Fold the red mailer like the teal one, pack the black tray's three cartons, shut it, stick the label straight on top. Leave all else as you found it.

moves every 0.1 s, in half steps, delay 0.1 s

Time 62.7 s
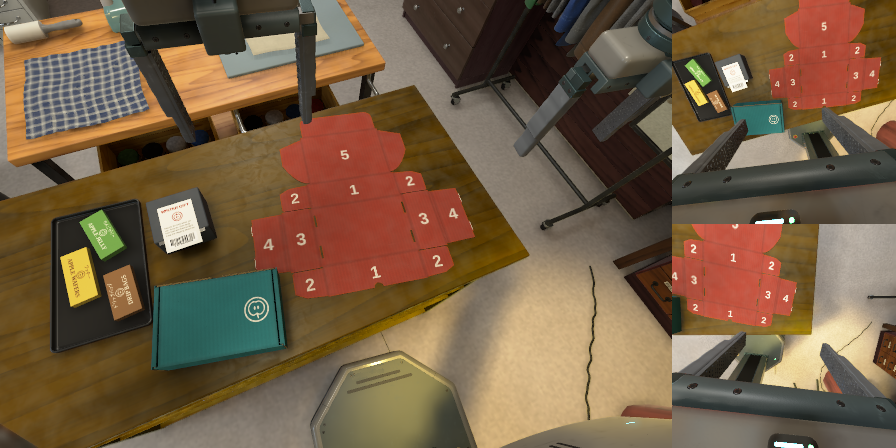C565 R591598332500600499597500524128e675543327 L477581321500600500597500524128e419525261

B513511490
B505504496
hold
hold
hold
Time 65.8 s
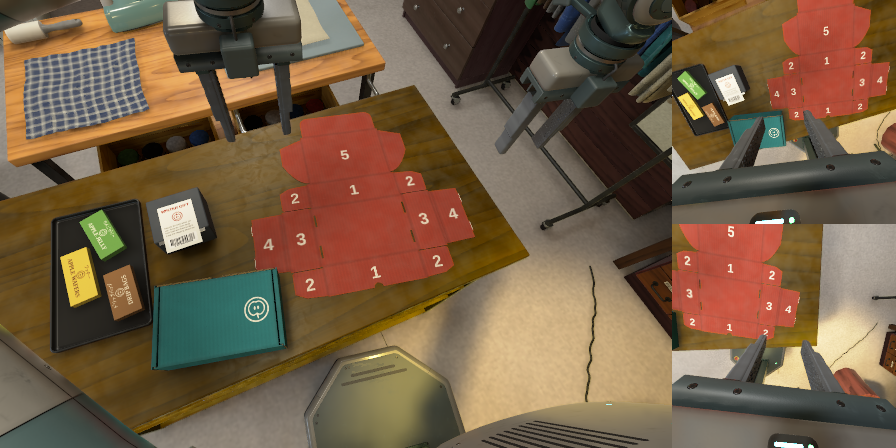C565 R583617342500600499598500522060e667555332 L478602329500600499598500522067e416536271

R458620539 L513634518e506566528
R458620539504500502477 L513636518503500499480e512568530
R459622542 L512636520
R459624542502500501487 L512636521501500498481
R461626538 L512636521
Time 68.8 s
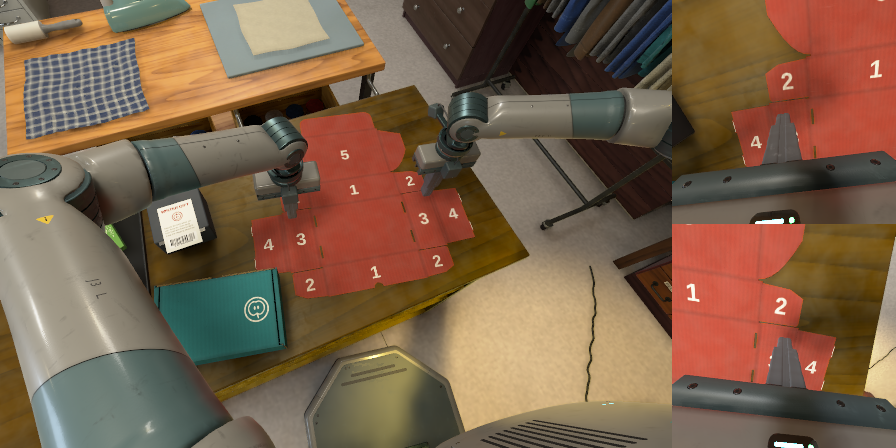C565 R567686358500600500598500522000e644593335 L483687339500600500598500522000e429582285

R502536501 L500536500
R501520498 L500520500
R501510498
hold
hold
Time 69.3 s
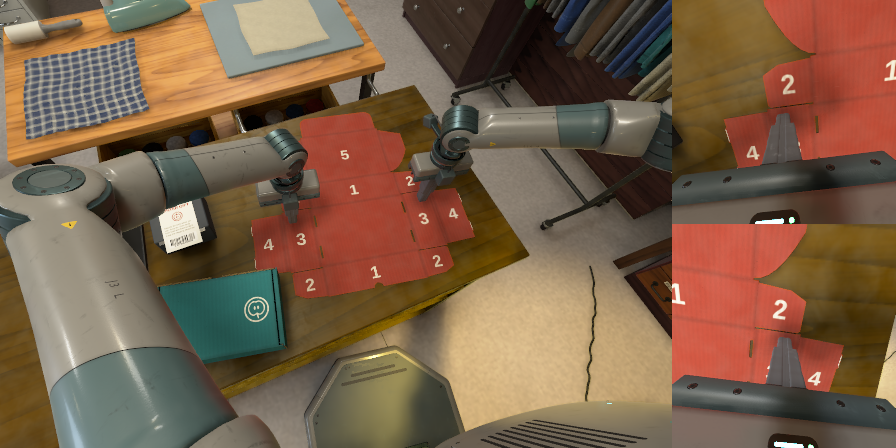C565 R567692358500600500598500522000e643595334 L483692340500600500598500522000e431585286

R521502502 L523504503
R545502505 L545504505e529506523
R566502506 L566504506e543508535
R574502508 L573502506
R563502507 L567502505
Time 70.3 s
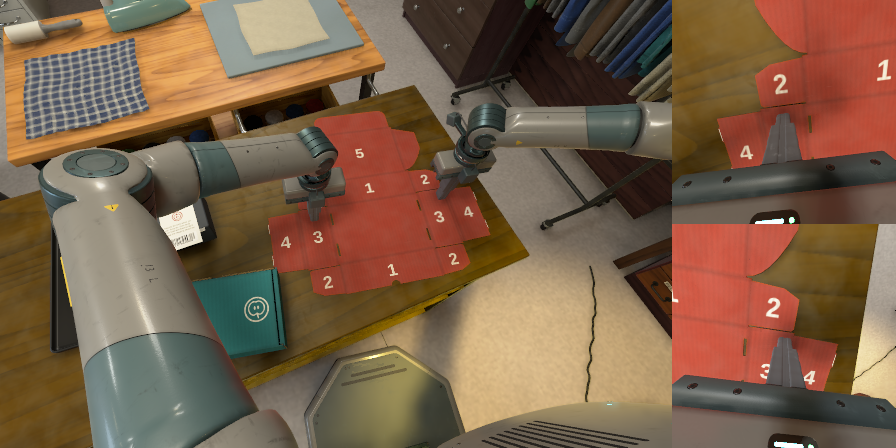C565 R581692360500600500598500522000e655593331 L497692342499600500598501522000e439586292

R514456525 L476458517
R527466549 L452466534
R539480569 L431480548
R542488577 L427488553
R531494558 L446494540
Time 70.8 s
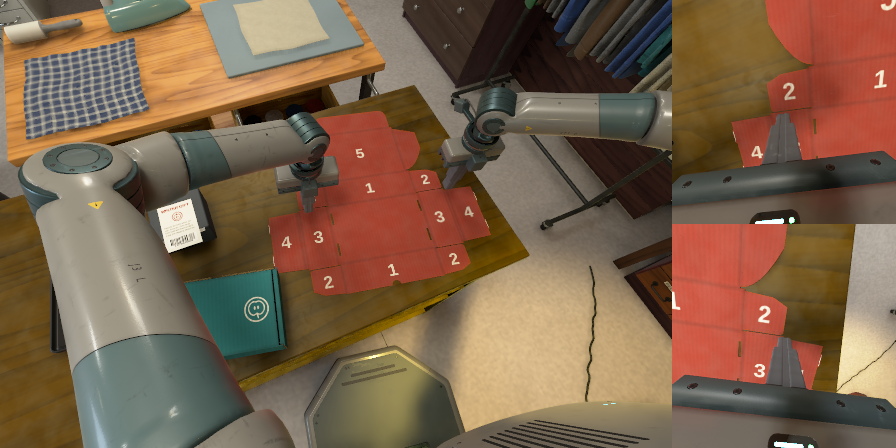C565 R584687366500600500598500522000e657590332 L491687346500600500598500522000e437583291

R520496532 L470496521
hold
hold
hold
hold
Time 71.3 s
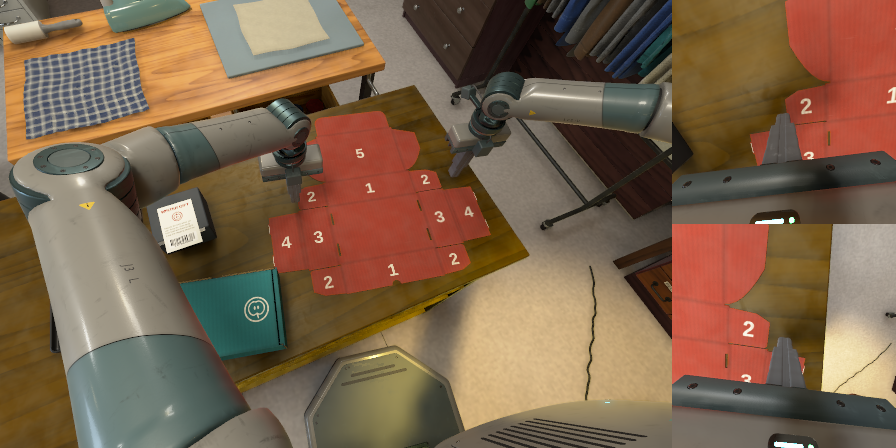C565 R588686374500600500598500522000e657588332 L484686351500600500598500522000e436583291

R487498498 L487498498e501494503
R477502497 L479502498
R473522495 L480522499
R478542495503502499500 L492542498500502500500
R485546495 L503546499
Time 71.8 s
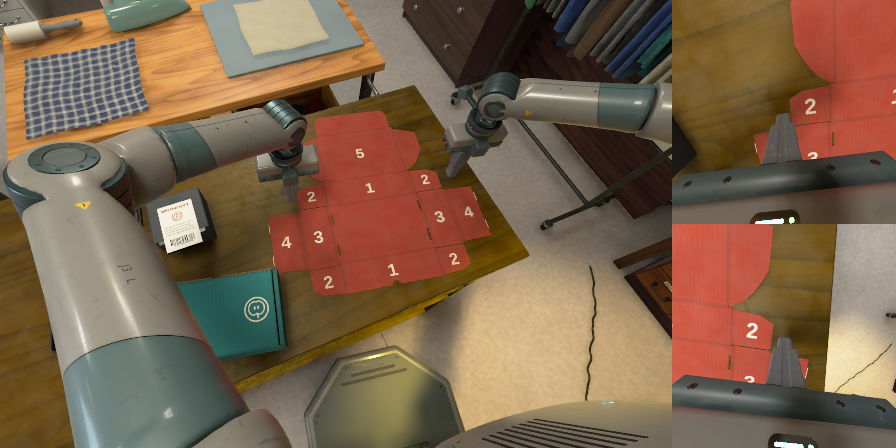C565 R585688374500600500598500522000e653590333 L482688351500600500598500522000e435583290

R490534497 L509534500
R488516496500500500500 L513516502
R483506494 L517504502
L516502499
R489496495 L513498500501500498500
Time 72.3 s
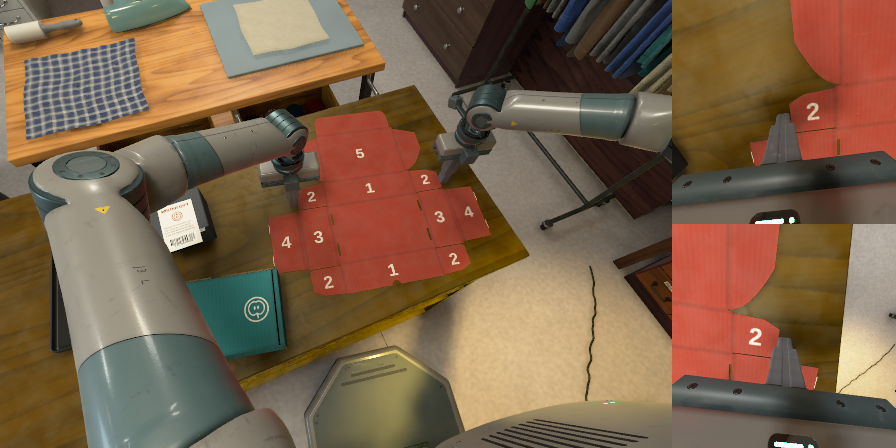C565 R583693374501600500598499521000e650593333 L483693352499600500598501521000e438586291

R489482495 L515484501
R485464495 L518466500
R479446494 L523446503
R471436490 L532436503
R465440489 L536440505e506468514
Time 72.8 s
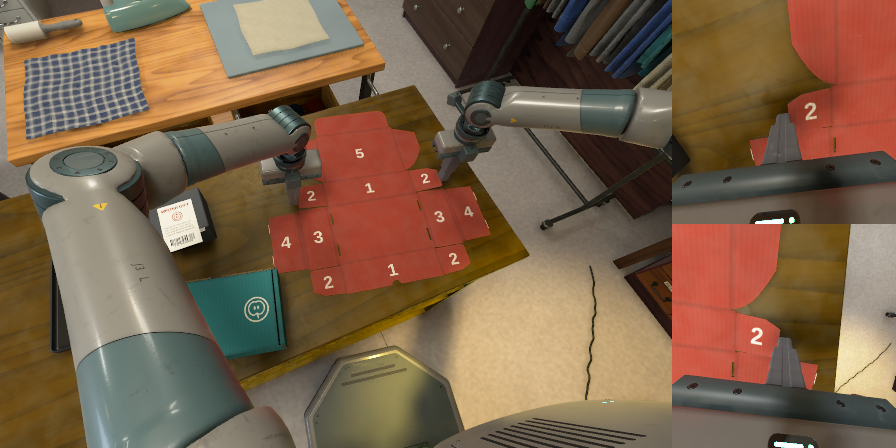C565 R583690374502600501598498521000e651591333 L484690352499600500598501521000e437584291

R467452490 L536452505
R487478494497500510500 L515478501503500490500
R512506499497500514500 L491506496503500486500
R530534504 L473534491
R531550505 L469550491
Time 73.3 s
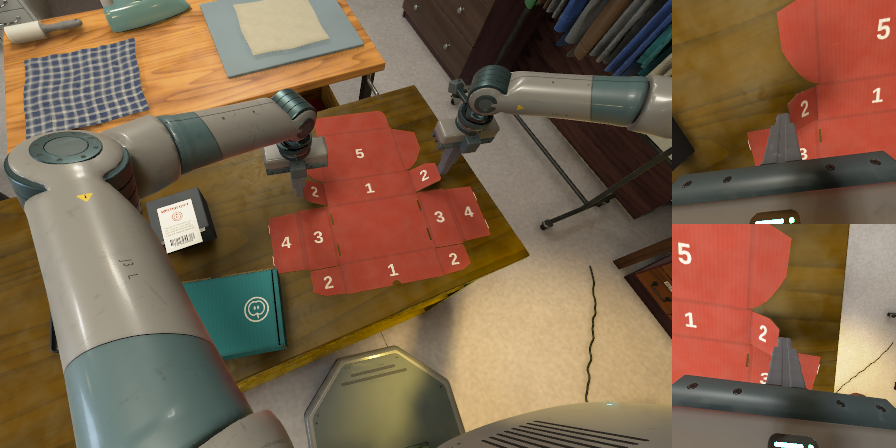C565 R580682373499600500598501521000e652588334 L487682353502600501598498521000e436580292

R519550503500500504500 L481552493
R504544497 L496544498
R493526496 L510526498
R489508495 L513506502
R487482494500500504500 L513482500502500496500
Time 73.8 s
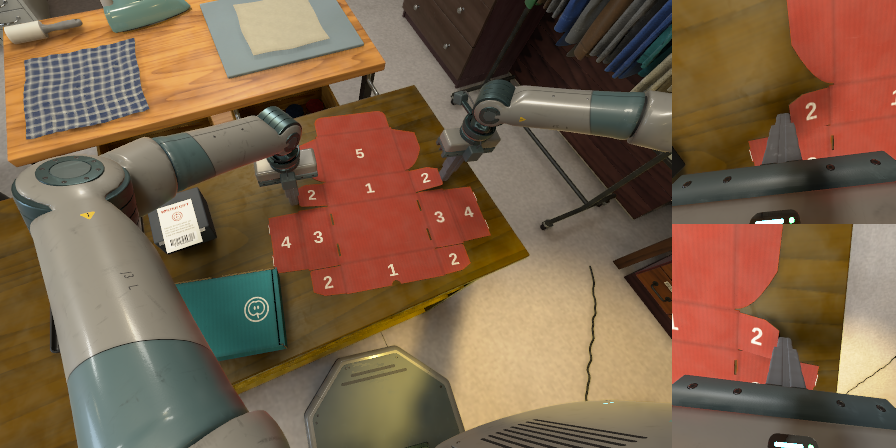C565 R583691373495600499598505521000e654592332 L484691352505600501598495521000e435586289

R483460494498500508500 L518462500503502490500
R475446492497500514500 L526446502505500485500
R467440490496500521500 L533440505506500479500e480480490
R459442488495500524500 L541442507505500476500
R453448487495500524500e509490500 L549448509505500476500
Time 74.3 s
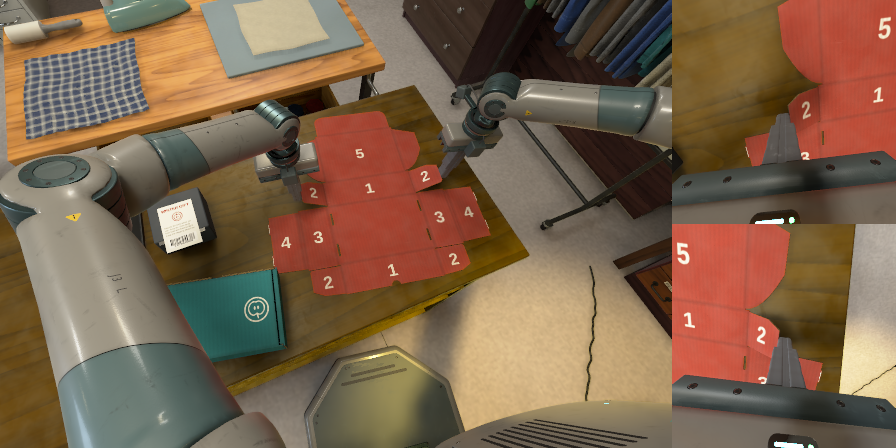C565 R579683372487599498597513521000e657590331 L487684353513599503597487521000e431582287

R448458487495500522500e498492504 L554458509504500479500
R442470486496500516500e486498506 L557472511504500484500
R438490485499500511500 L562490511
R434508485499500506500 L566510511
R432520484 L568520512
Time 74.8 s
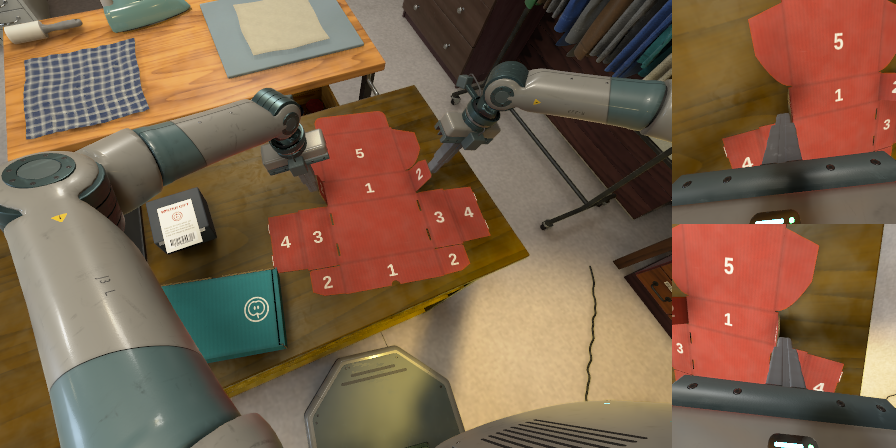C565 R568677370475597495595525520000e655590332 L498677355524597505595475520000e433583289

R432526484 L570526513501500498500
R437532484 L565532513
R443540485 L558540509
R454548486 L546546507e550530525
R465548489 L536548505
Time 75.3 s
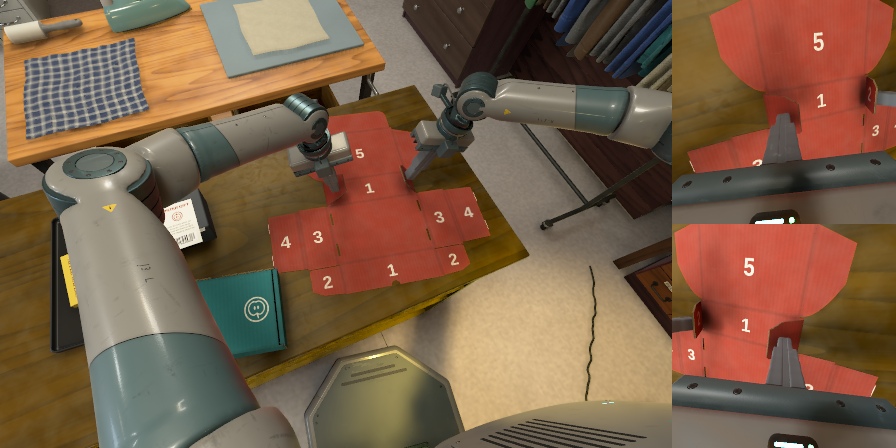C565 R555684368475597495595526520000e644595334 L511684358525597505594474520000e443589294

R479540492 L523540503
R489530495 L513530500
L504516500
R499500497 L501500498
R501462498 L499464497
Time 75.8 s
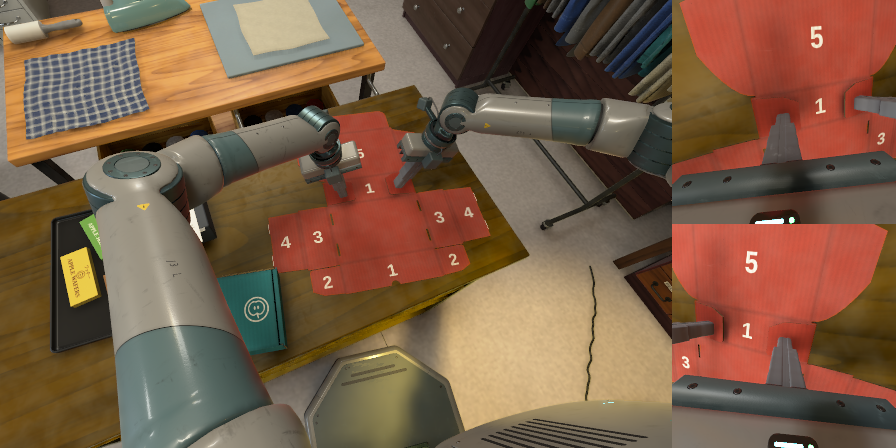C565 R551691367475597495595526520000e641598333 L515690359525597506594474520000e446592295

R505422498 L497422496
R514386498502500496500 L487386491500500504500
R533376492502500492500 L472376479498500508500e462420499
R561394481502498487500 L450396457496500512500
R591424474502500487500 L428424439496500512500
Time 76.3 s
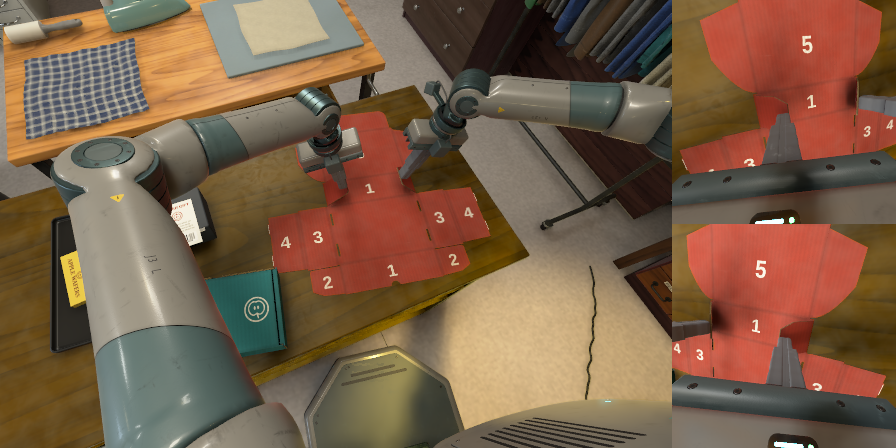C565 R554674366477597496595523520000e647588336 L513674357523597506595476520000e439580294

R614458465502500487500 L410458421495500513500
R625480460502500487500 L401478412495500513500
R631492458503500486500 L399492407495500513500e429474437
R632498456503500486500 L397496406496500512500
R632504456503500486500 L397502406496500512500
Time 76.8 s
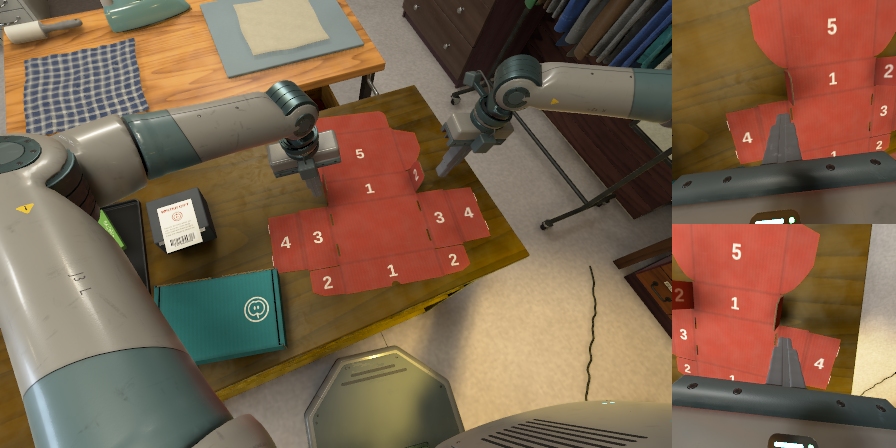C565 R575667360485599498597515521000e663582331 L496667343515599504597485521000e427574285

R629512457500500487500 L398512409495500513500
R622534463500500487500e571494457 L405536417495500513500
R611560471500500487500 L413562427495500513500
R593588480503500486500 L423588443497500514500e483532467
R575600489503500486500 L437600457497500514500e496538482
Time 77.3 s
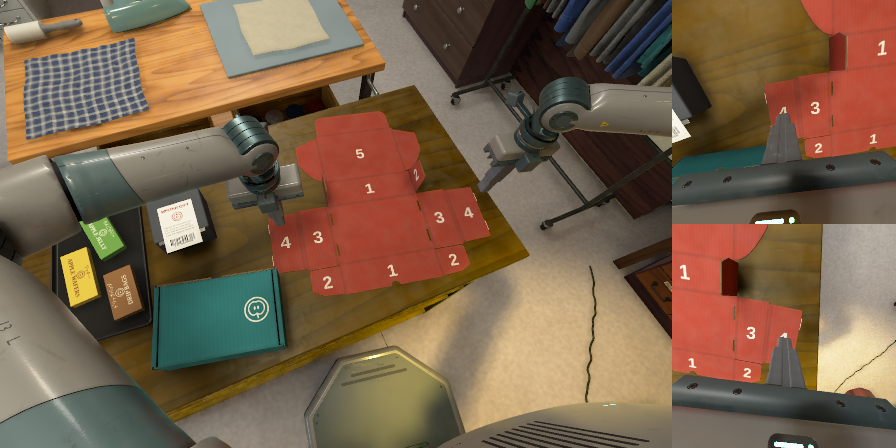C565 R600671353494600499598506521000e680580322 L477671326506600502598493521000e415573271

R548578493 L457578474e503530495
R524544496
hold
hold
hold
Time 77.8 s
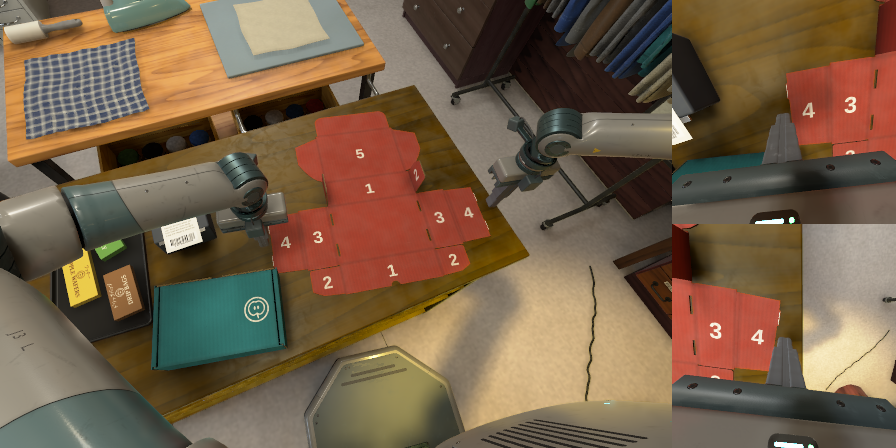C565 R610685352500600500598500521000e682585319 L468685321500600500598500521000e414578268

L501498498
R500514496 L501514498
R499540493 L501540498
R496554491 L501554498
R495546493 L503546499
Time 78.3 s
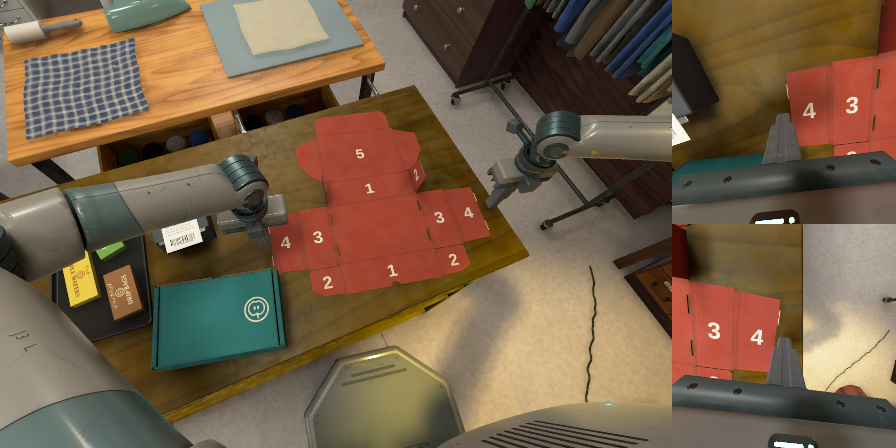C565 R610688351500600500598500521000e680587319 L468688321500600500598500521000e415581268

R491526496 L507528499
R485510495 L513512500
R485502495 L516502499
hold
R490486497 L513486500
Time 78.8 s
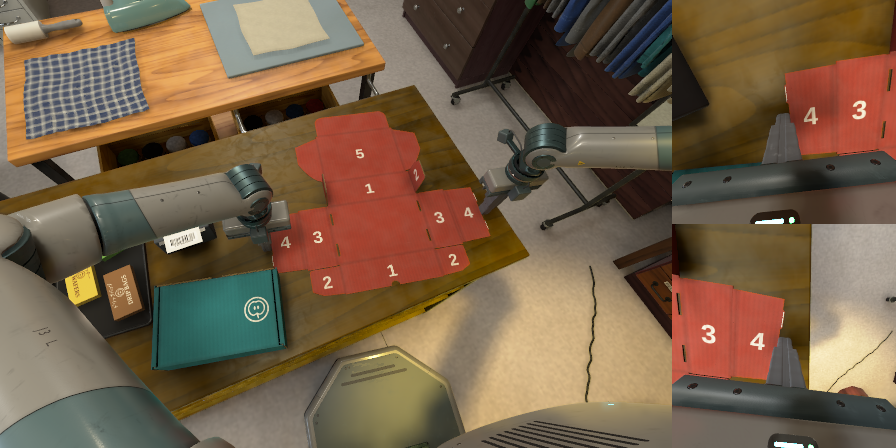C565 R608693350500600500598500521000e679589320 L469693321499600500598500521000e416583269

R490458497 L513460500
R487430495 L517432502e494466504
R477410493 L526412502e494452508
R466412487 L536412505
R454422488 L546420505
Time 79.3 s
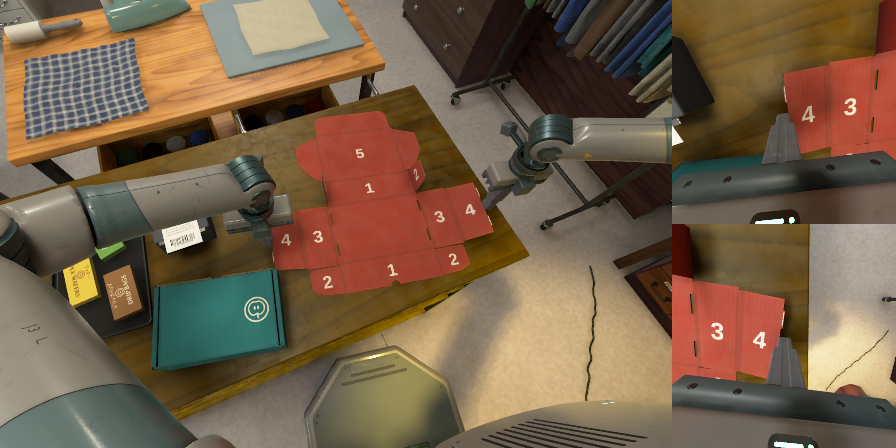C565 R606683350501600501598499520000e680584321 L471683322499600500598501521000e415577270

R446438486 L554438509
R442456486 L557456511
R444474487 L557474511
R448486487 L554486509
R475498492 L527498505
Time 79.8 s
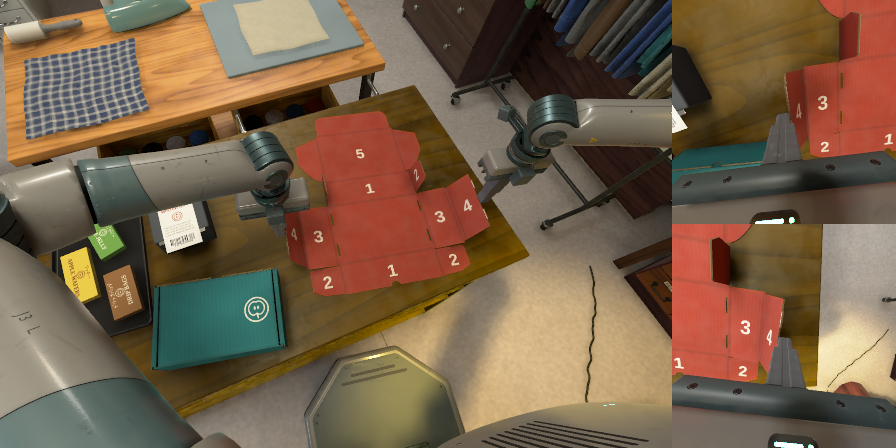C565 R597673348501600500598499520000e674583325 L481673324500600500598500521000e419574276

R517510502 L483510494
R544516488 L465516471
R540514455e537498476 L480514441e475504465
R523508418 L511508416
R511504398 L532504402
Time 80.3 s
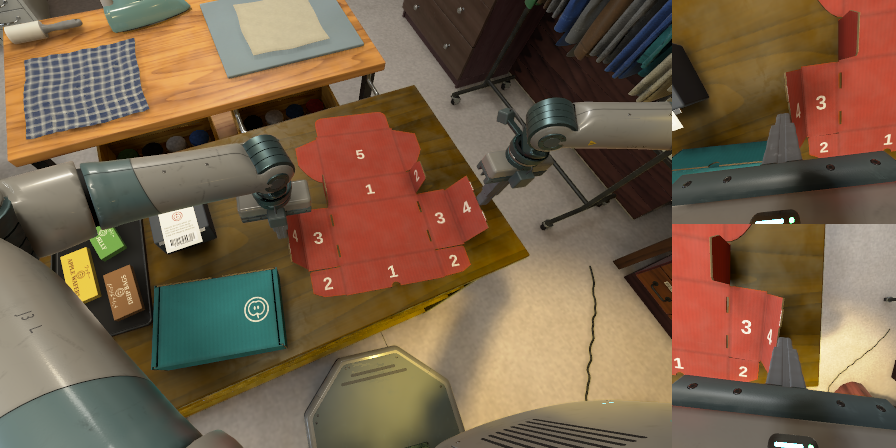C565 R599675345500600500598500521000e679583322 L479675319500600500598500521000e416575272

R504510390 L541508400
R498518392 L545518402
R489536407 L549536420
R476558427 L553558444e526548520
R471566450 L547566465e532550525
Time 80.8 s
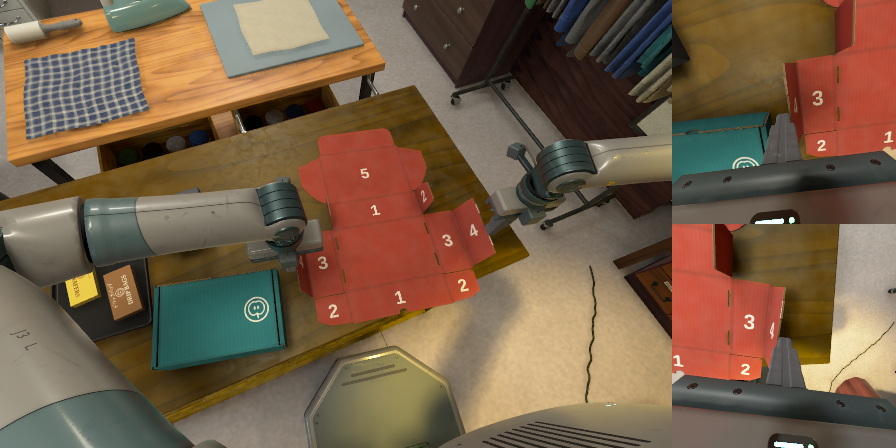C565 R600677327500600501598500521000e681586319 L486677303500600501598500521000e415579269

R475556474 L530552484
R487526491
hold
L501516494
hold
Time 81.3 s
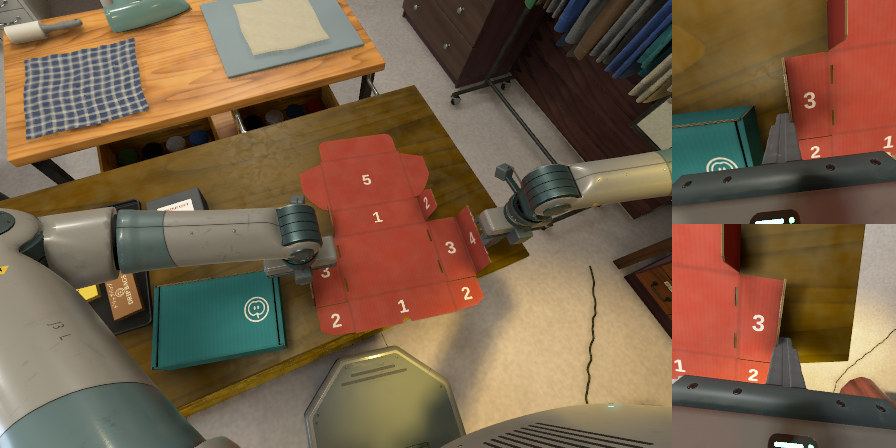C565 R596684321499600500598500521000e678592319 L492684299501600501598499521000e418584272

hold
hold
hold
hold
hold
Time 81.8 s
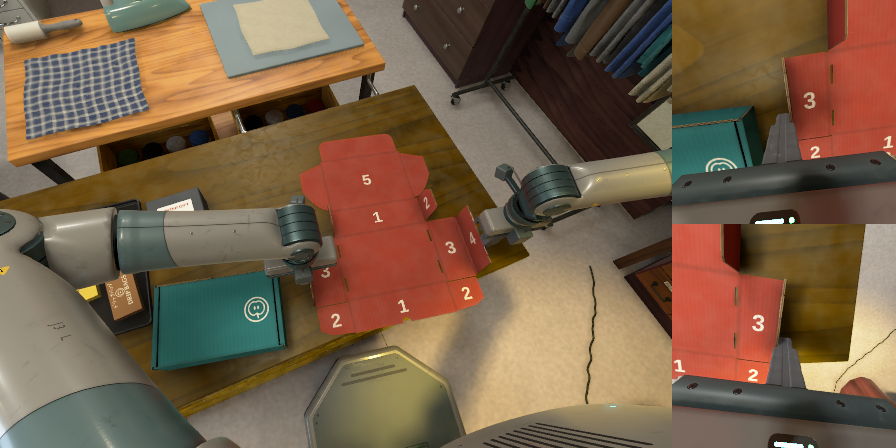C565 R596684321500600500598500521000e678592319 L492684299501600501598499521000e418584271

hold
hold
R511514456 L508512453
R520514416 L519512409
R529514380 L527512370
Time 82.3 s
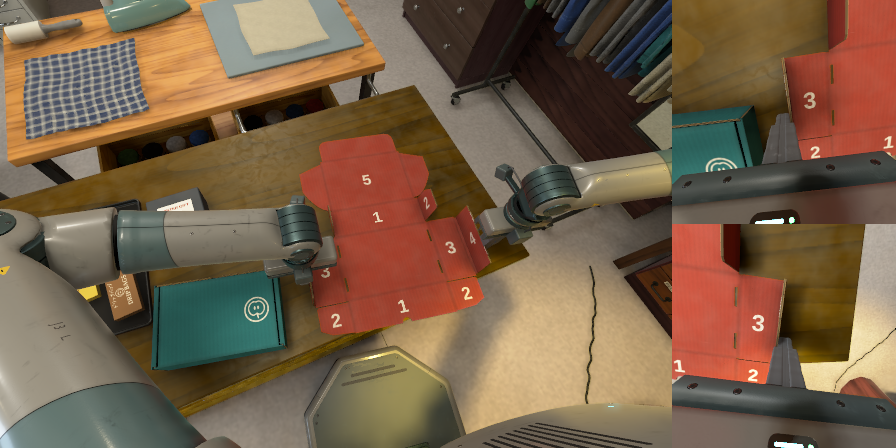C565 R597684319500600500598500521000e679593318 L493684297501600501598499521000e418586270

R532518370 L529518362e498550472
R521544401499498497500e505544476 L525544396497500501500
R509570442e489546486 L519570440496500503500
R499578470 L513578473
R494574481 L514576485
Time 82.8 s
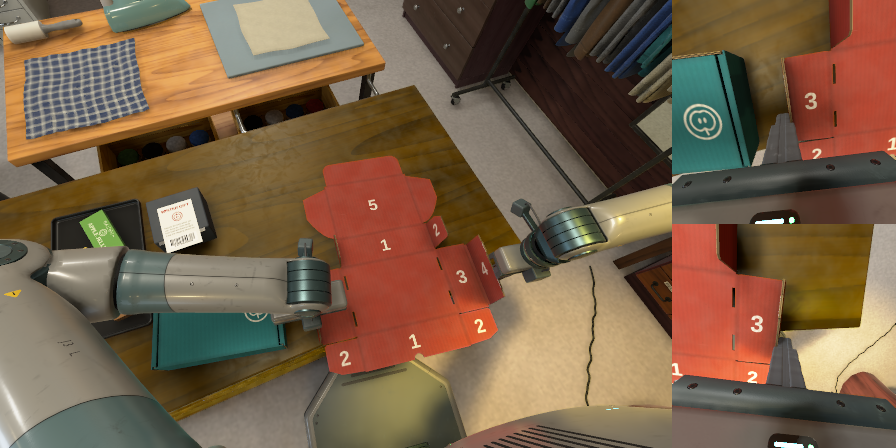C565 R601686301500600501598500521000e681597314 L497686278500600501597500522000e418591267

R501500503500500500510 L498500504500500500500
R501500507500500500505 L497500505
hold
hold
R496504503502500501500
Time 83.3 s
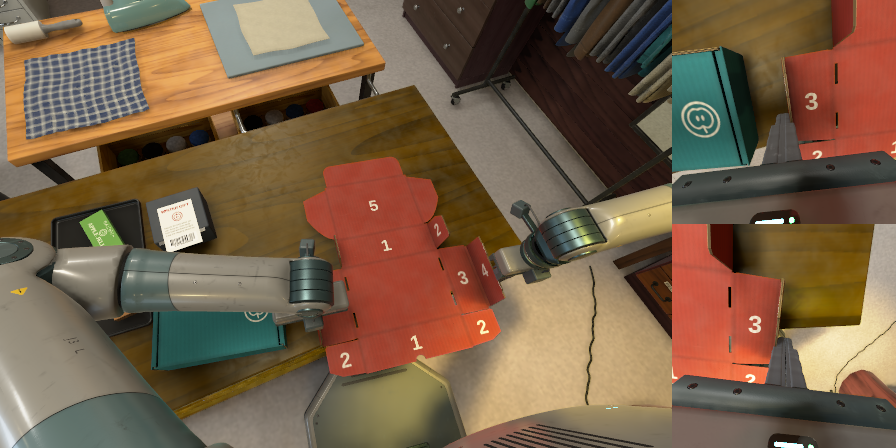C565 R601685301501600500598499521000e681597314 L497685278499600500597501522000e418591267

R496506503
hold
hold
R495508533 L497506537
R490508564 L494508566
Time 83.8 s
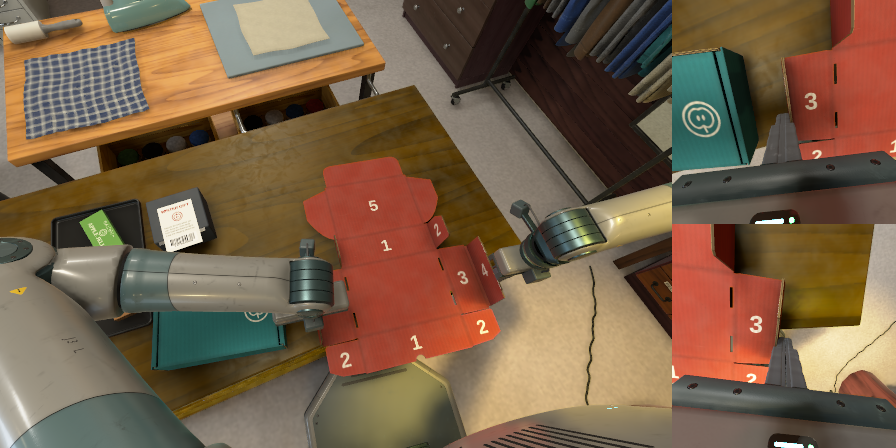C565 R601685301501600501598499521000e681596315 L497685278500600500597500522000e418591267

R487510592 L491508594e512476529
R486510603 L488510604e513474531
R487510606 L489510606
R487512606 L489512606
R485512605 L489512606
